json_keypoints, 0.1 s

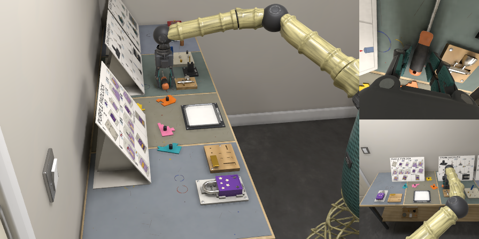R 887 -564 27, -1 0 -100, -98 -20 1, 46. Base. Camera 679 1081 930, 7 -83 -56, -100 -8 -1
{"arm": {"points": [887.6, -564.4, 147.0, 919.1, -557.7, 26.8, 854.4, -570.8, 27.3]}, "base": [0.0, 0.0, 0.000]}

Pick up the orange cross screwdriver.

{"arm": {"points": [887.4, -564.1, 139.2, 919.0, -557.5, 19.0, 854.3, -570.7, 19.4]}}
